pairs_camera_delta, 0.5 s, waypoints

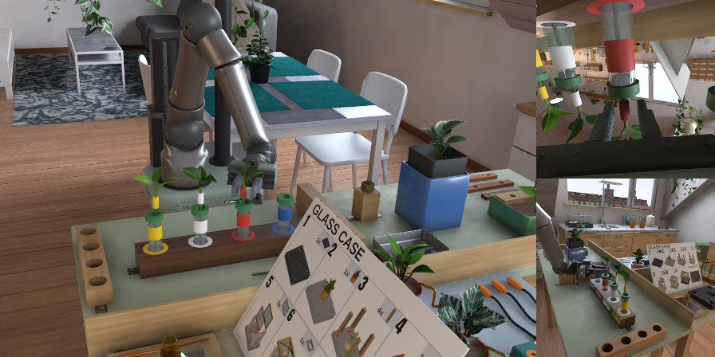R -53 28 1285, -16 38 -91, 99 11 -13, 30. Camera 711, 4 -91 -41

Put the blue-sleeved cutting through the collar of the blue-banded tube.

position x=+28 y=-69 z=+51 rotation rx=+0.9 ry=+0.1 rz=-0.2
